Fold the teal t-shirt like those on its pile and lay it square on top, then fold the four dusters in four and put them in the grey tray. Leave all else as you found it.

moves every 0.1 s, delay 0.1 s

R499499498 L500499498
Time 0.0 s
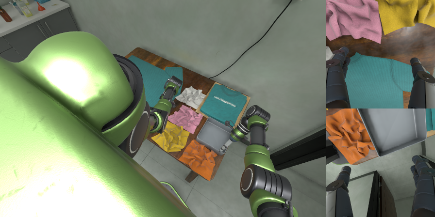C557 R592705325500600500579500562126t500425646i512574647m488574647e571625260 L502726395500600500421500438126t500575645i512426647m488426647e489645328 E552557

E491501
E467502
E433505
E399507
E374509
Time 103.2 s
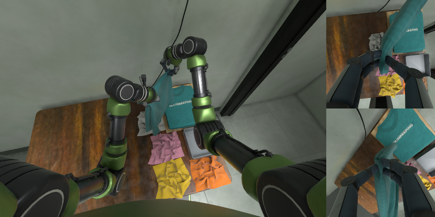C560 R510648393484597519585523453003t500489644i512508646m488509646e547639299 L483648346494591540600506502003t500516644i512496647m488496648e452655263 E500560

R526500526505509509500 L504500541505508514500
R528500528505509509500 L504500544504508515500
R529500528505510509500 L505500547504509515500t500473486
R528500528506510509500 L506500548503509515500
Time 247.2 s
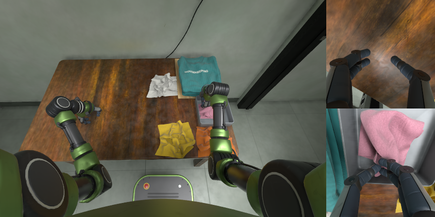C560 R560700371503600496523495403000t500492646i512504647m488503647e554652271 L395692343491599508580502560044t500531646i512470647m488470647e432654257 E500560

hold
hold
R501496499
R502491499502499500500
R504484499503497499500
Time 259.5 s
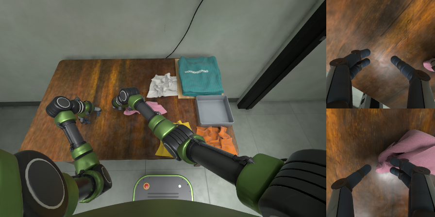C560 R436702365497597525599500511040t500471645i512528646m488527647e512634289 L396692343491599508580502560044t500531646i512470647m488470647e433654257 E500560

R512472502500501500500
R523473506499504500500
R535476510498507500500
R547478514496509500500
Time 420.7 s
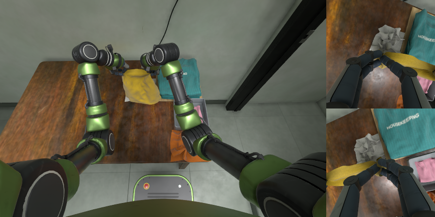C560 R490642386499592539598509481000t500491646i512503647m488503647e538635293 L451642387501592539598491519000t500507645i512495646m488495647e443639290 E500560

R501516485 L500516485498500501500
R501515484 L501515484
R501515482499500500500 L500515482
R501515481499500500500 L501514481499500500500
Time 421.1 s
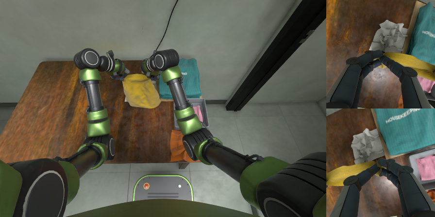C560 R490648382499593537598508481000t500491646i512503647m488503647e540639288 L451648382501593537598492519000t500507645i512495646m488495647e444643284 E500560

R501514479 L500514479499501500500
R500514477499499500500 L500514478
R501515476499499500500 L500515476498501500500
R501516476498499500500 L501515476
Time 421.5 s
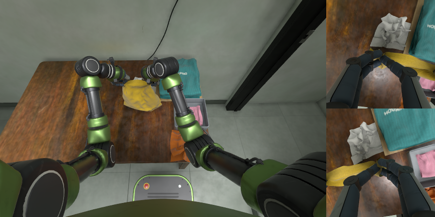C560 R490652376499593536598508481000t500491646i512503647m488503647e541641283 L450652376501593537598492518000t500507645i512495646m488495647e444645279 E500560

R501518476498499499500 L501517476498501501500
R501519477498499499500 L501519477498501501500
R501520477498499499500 L500521477498501501500
R501522477498499500500 L500522477498501501500
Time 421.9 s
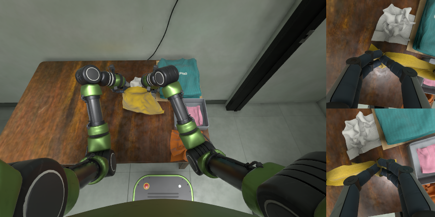C560 R490657369499594535598507482000t500491646i512503647m488503647e543644277 L451657369501594535598493518000t500507645i512495646m488495647e445648272 E500560

R501523476497499500500 L500523476498501501500
R501524475 L501523476498501500500
R501523475497499500500 L501524475497501500500
R501523475 L501524475497501500500
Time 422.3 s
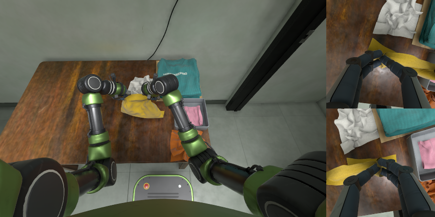C560 R490664362499595532598506483000t500491646i512503647m488503647e546647271 L450664362501594533598494517000t500507645i512495646m488495647e446650264 E500560

R500523475497499499500 L500523475497501501500
R500523475 L500523474497501501500
R501524474497499499500 L500523473
R501524473 L500523473497501500500
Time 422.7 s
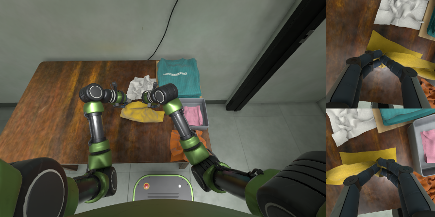C560 R490672355500596530599505484000t500491646i512503647m488503647e548649265 L451672355501595530599494516000t500507645i512495646m488495647e448651256 E500560

R501523472497499500500 L500523473
R501523472497499500500 L501523473497501500500
R501522473497499500500 L501522472497501501500
R500521473498499500500 L501521473
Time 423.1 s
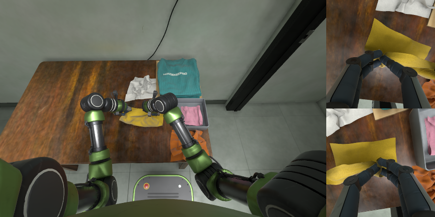C560 R490680346500596527599504485000t500491646i512503647m488503647e552651258 L451680346501596527599495515000t500507645i512495646m488495647e449652247 E500560

R500520473498499500500 L500520474498501501500
R501518474498499500500 L500519474498501501500
R501517475498499499500 L500517475497501501500
R501517476498499499500 L500516476
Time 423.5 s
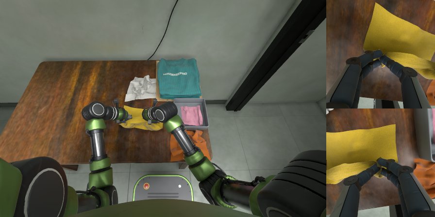C560 R490686338500597525599504486000t500491646i512503647m488503647e555652252 L451687338500597525599496514000t500507645i512495646m488495647e451652240 E500560

R500516477498499499500 L500515476498501500500
R501515477498499500500 L500514477498501500500
R501513478498499500500 L501513478498501501500
R501511479498499500500 L501511479498501501500
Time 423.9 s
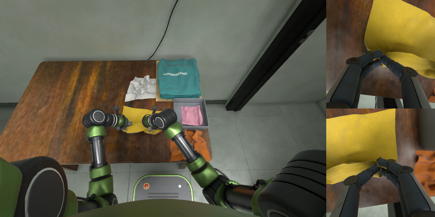C560 R490692330500598522599503487000t500491646i512503647m488503647e559652246 L450692330500597522599497513000t500507645i512495646m488495647e453651232 E500560

R501509483 L501509482
R500507486499500499500 L500507486
R500504491499500499500 L500504491
hold
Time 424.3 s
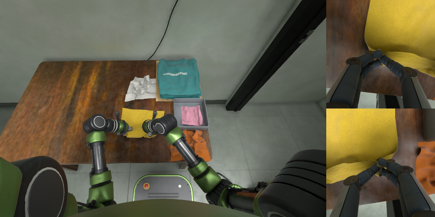C560 R490695325500598520599502487000t500491646i512503647m488503647e561652244 L451695325500598521599498512000t500507645i512495646m488495647e454651228 E500560

hold
hold
hold
R501496500 L500496500
R501492501 L500492502
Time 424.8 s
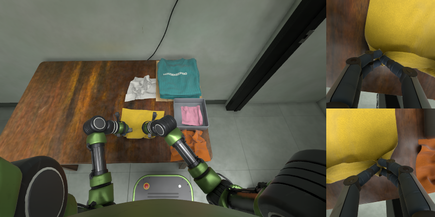C560 R490695324501598520599502488000t500491646i512503647m488503647e561652244 L451695324500598521599498512000t500507645i512495646m488495647e454650227 E500560

R501487503500501500500 L499487504
R500483505 L499483507500501500500
R500481507500502500500 L499481509
R500481510 L499480512499502500500
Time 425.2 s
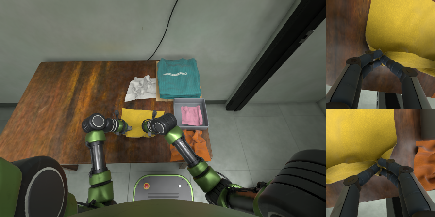C560 R490691326501598520599502487000t500491646i512503647m488503647e559652246 L450691326500598521599498512000t500507645i512495646m488495647e453651230 E500560

R501482513 L499482515
R501484516500501500500 L500485518499502500500
R501487519 L500488522500502500500
R501490523499501500500 L501490524500503500500
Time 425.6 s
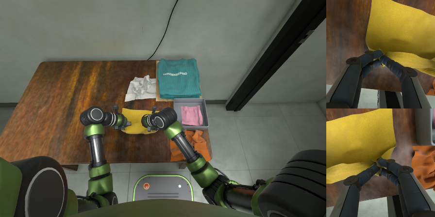C560 R490686330501598520599502485000t500491646i512503647m488503647e557652248 L450686331500598520599498510000t500507645i512495646m488495647e452652235 E500560

R501492525 L501491526499504500500
R501494526498501500500 L501493527
R502498525 L501497527498503500500
R502501524498500500500 L501501526498503501500
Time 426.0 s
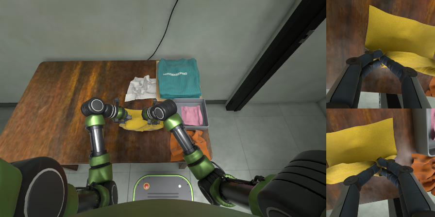C560 R490684338501598518599502485000t500491646i512503647m488503647e554651254 L450684339501598519600498506000t500507645i512495646m488495647e450652245 E500560

R502507523497500500500 L501505525497504501500
R502511523497499500500 L502509524497504501500
R502514522497499500500 L502513524497503501500
R503516521497499499500 L502516523497503501500
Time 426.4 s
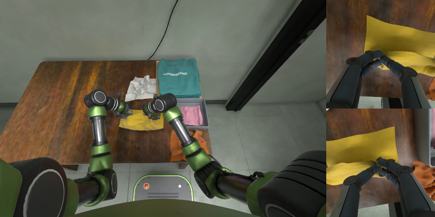C560 R491686345501599515599501485000t500491646i512503647m488503647e551650261 L451686347501599515600499503000t500507645i512495646m488495647e448651254 E500560

R502517519497499499500 L502517521497503501500
R502518518497499499500 L501517520497503501500
R502519516497498500500 L501519518497503501500
R502520515497498500500 L501520517498503501500
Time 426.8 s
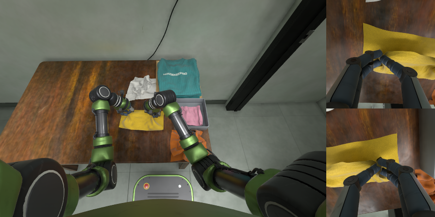C560 R491692351502599511599500486000t500491646i512503647m488503647e548649266 L451692354501599512600499499000t500507645i512495646m488495647e447650262 E500560

R502521514497498500500 L501521515498503501500
R501521512 L501522513498503501500
R501520509498498499500 L501520510498503501500
R501518506498498499500 L501519507498503502500
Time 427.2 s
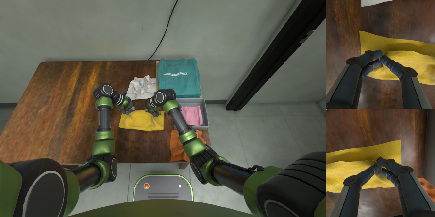C560 R491699356502600508599499488000t500491646i512503647m488503647e547647271 L451699359500600509600500496000t500507645i512495646m488495647e446649268 E500560

R501515504498498499500 L501515505498503502500
R501512502 L501512502
R501507501499499500500 L501507501
L500503500
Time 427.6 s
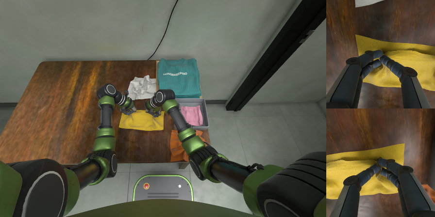C560 R491704357503600506600498490000t500491646i512503647m488503647e545646274 L452704361499600507600502493000t500507645i512495646m488495647e446647272 E500560

hold
R501500499
hold
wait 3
R501502500500495500500 L500502500500504500500
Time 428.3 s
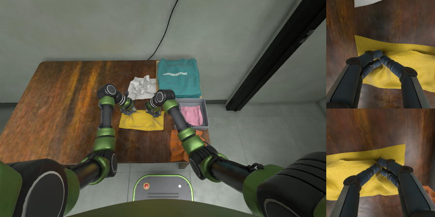C560 R491704357503600506600498491000t500491646i512503647m488503647e545646275 L451704361499600507600502493000t500507645i512495646m488495647e446647272 E500560

R501505502500490500500 L500505501499509500500
R501506503498487500500 L500507503497511500500
R501506503496488500500 L500506503496511501500
R500503502496492500500 L501504502496507501500
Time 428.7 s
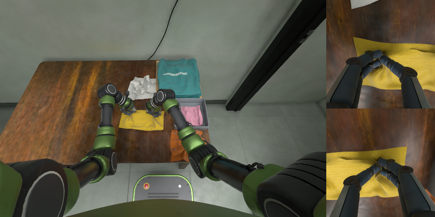C560 R491706358502600506600498498000t500491646i512503647m488503647e545645277 L451706361499600506599502486000t500507645i512495646m488495647e446647275 E500560

L501502500
R501501499
hold
hold
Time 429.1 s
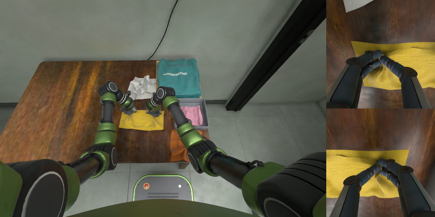C560 R491706359502600502600498506000t500491646i512503647m488503647e544643280 L452706362499600502598502480000t500507645i512495646m488495647e446645278 E500560

R502501499t500510496i500494497m500494497 L498502499t500492496i500505497m500507496
R503501500t500496499i500508500m500508500 L497502499t500506500i500493500m500493500
R505501500t500481500i500521500m500521500 L496501500t500521501i500478501m500478500
R506501500t500476500i500527500m500527500 L496501500501500500500t500526501i500477500m500478500
R505500499t500478500i500525500m500526500 L496500500t500525500i500479500m500476500
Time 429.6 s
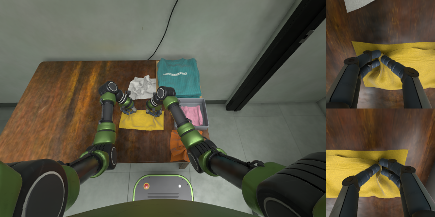C560 R492707359502600502600498506005t500487645i512509647m488508646e544643280 L451707362499600502598502480006t500513645i512489646m488490647e445645279 E500560

R505500499501500500500t500484499i500520499m500521499 L496500499t500519500i500487500
R505500499t500488500i500514499m500515499 L496500499501500500500t500513499i500494500m500491500
R505500499i500508499m500511499 L496500499t500508500
R505500499501500500500t500497500i500500501m500503500 L496500499501500500500t500504500i500501500m500499500
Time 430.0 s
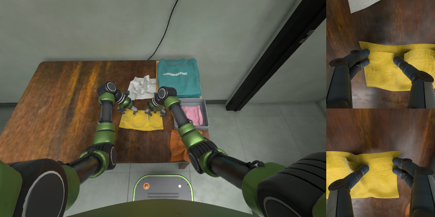C560 R494707359502600503600498506054t500465645i512535646m488535646e545644279 L449707362499600503598502480052t500538645i512468647m488468647e445645278 E500560

R505500499t500509499i500492500m500492500 L496500500t500492500i500505499m500505499
R505500499502500500500t500503500i500497500m500497501 L496500500501500500500t500484498i500510498m500509498
R505499499t500504501i500496500m500495501 L496500500501500500500t500480497i500512497m500512498
R505499499t500502500i500498500 L495500500i500510498m500510498
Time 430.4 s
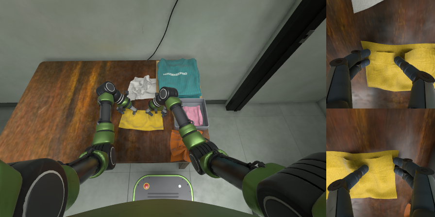C560 R495707359502600504600498506050t500467645i512533646m488535646e546644278 L448707362499600504598502480045t500534645i512472646m488472646e445645278 E500560

R505500500501500500500t500509499i500493499m500493499 L496499500502500500500t500494500i500506500m500506500
R505500500t500515497i500489498m500489498 L496499500t500499501
R505500500501500500500t500499500i500501500m500499500 L496499500t500501501i500501501m500501501
R505499499t500495501m500503501 L496499500501500500500t500507502i500490502m500491502
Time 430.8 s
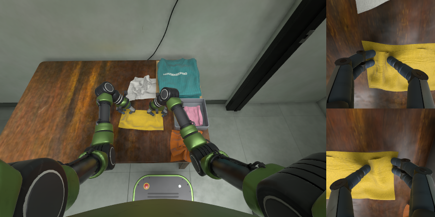C560 R496707359502600505600498506036t500474644i512526645m488527645e547645277 L447707363499600506598502480024t500523644i512482645m488481645e444645278 E500560

R504497499501500500500t500491502 L496498500t500512502i500486502m500487502
R504493499i500503501 L497493500501500500500t500513502m500487501
R505488499501500500500t500497501 L496488500t500511501m500490500
R506481499t500499500 L495481500501500500500t500505501i500497500m500495500
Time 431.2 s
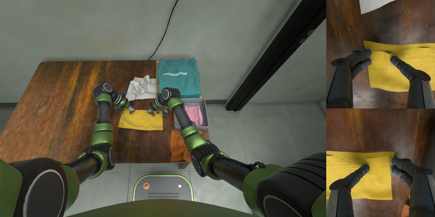C560 R498706359502600506600498506048t500466646i512532646m488532647e547645276 L445706363499600506598502480047t500534646i512470647m488470646e444645278 E500560

R507475499502500500500t500501500 L494475500t500499500m500499500
R506469500 L496469500501500500500t500496500
R504467499 L498466500501500500500
R502474500 L499473499
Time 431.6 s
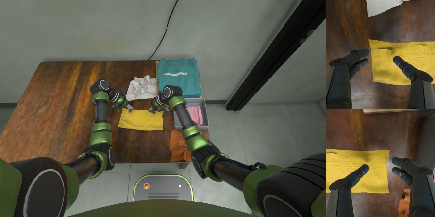C560 R499700359502600507600498506049t500466646i512532647m488532647e548646275 L444700363499600507598502480051t500535646i512468647m488467646e443645277 E500560

R500484499 L500484499
hold
hold
hold
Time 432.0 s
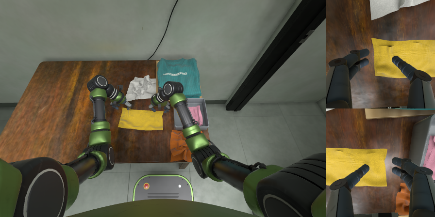C560 R500693359502600508600498506048t500467646i512532647m488532647e548646275 L443693363499600508598502480049t500533646i512468647m488467646e443645278 E500560

hold
R497500501t500502500i500499500m500499500 L501499494502499499500t500496500i500504500m500505501
R492500502498501500500t500507498i500495499m500495499 L501499487503498499500
R486501504497503501500t500502500i500499500m500499500 L501499479505497499500t500498500i500501500m500501500
R481501505496504501500t500507498i500494499m500494499 L501499473506496499500t500494499i500505499m500503499
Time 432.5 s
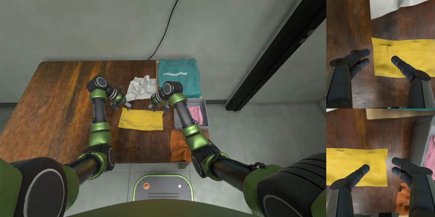C560 R499693359502600507600498505045t500469645i512531647m488531646e547645276 L443693362500600509598502481044t500531646i512470647m488470647e443646276 E500560

R477503506495505501500t500500501i500498501m500499501 L502500468507496499500t500499500i500501500m500501500
R474503507495506501500t500504500i500496500m500497500 L503500464507495499500
R473504507495506501500t500498501i500500501m500500501 L505500465507495500500
R474504506495505501500i500501500 L507500467507495500500t500501500
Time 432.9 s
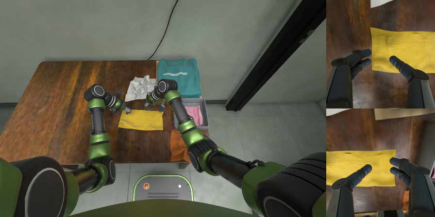C560 R491694361501600501600499500037t500473645i512527647m488527646e543642282 L444693352500599517599502486040t500529646i512472647m488472647e446651259 E500560

R476504506496504501500m500501500 L508500471506496500500
R477504504496504501500 L510501475506496500500
R478504503 L516502478505497501500
R480505502 L524505481504497502500
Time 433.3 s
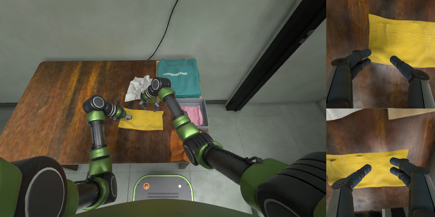C560 R484696363501600497600499495040t500471645i512528647m488528647e539639287 L446693344500597523600503491040t500529646i512472647m488472647e449652250 E500560

R482506500499501500500 L533507484504497503500
R483506500 L538509487503497503500
R484506500 L539510490
R484507499 L536510493502499502500
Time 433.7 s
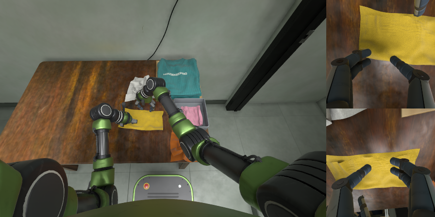C560 R477698364500600495600499494040t500471645i512528647m488528647e535636290 L456696339496596527600506494040t500529646i512472647m488472647e451652238 E500560

R486507499 L533510497501499501500
R488508499 L529510499
R492509499 L523510501
R495509500 L517511501
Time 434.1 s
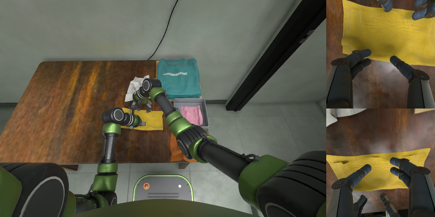C560 R473700364501600494600499494040t500471645i512528647m488528647e533635291 L465699338494596528600508496040t500529646i512472647m488472647e450652237 E500560

R498510499 L510512501
R499511499 L505512500
R500510499 L502511500
R500510499 L501511499
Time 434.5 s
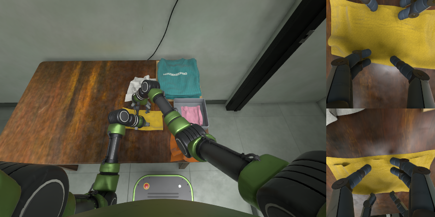C560 R471704364500600494600499493040t500471645i512528647m488528647e532634292 L469703338494596528600508496040t500529646i512472647m488472647e450652237 E500560

R501508499 L501509499
R501507499 L501507499
L501504499
hold
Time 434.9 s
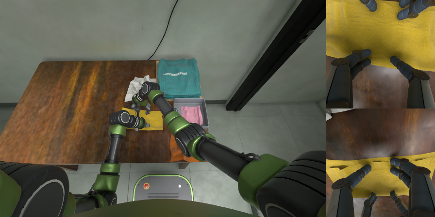C560 R471706364500600495600499494040t500471645i512528647m488528647e532633293 L469706338494596528600507496040t500529646i512472647m488472647e450652237 E500560

R501501499 L500501499
hold
hold
R500501499t500505500i500495500m500495500 L499501499t500495500i500505500m500506500
R498501499 L497501499
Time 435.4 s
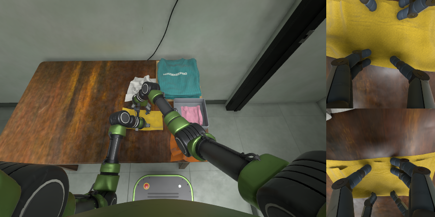C560 R471707364500600495600500494039t500472645i512528647m488527647e532633293 L469706339494596528600507496039t500529646i512473647m488473647e449652237 E500560

R497501499i500495500m500495500 L496501499i500505500m500506500
R496501499500500500500t500505500i500495500m500495500 L495500499t500495500i500505500m500506500
R496501499t500504500i500495500m500495500 L495500499t500495500i500505500m500506500
R496501499t500504500i500495500m500495500 L495500500t500495500i500505500m500506500
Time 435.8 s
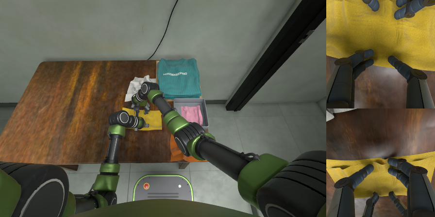C560 R470707364500600495600500493026t500478645i512522647m488521647e531633293 L468706339494596528600507496026t500523646i512479647m488480647e450652237 E500560

R497501499t500504500i500495500m500495500 L496500500t500495500i500505500m500506500
R497501499t500504500i500495500m500495500 L496500500t500495500i500505500m500506500
R497501499t500504500i500495500m500495500 L496500499t500495500i500506500m500506500
R496501500t500504501i500495500m500495500 L496501499t500495500i500506500m500506500
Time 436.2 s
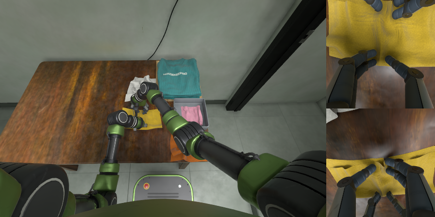C560 R468707364500600495600500493016t500483645i512516646m488517647e530632294 L467706339494596528600508496014t500517646i512485647m488486647e450652237 E500560

R496501500t500504501i500495500m500495500 L496501499t500495500i500506500m500506500
R496500500t500504501m500495500 L496501499t500495500i500506500m500506500
R497501499t500504500i500495500m500494500 L496501499t500495500i500506500m500506500
R497501499t500505500i500495500m500494500 L497501499t500495500i500506500m500506500
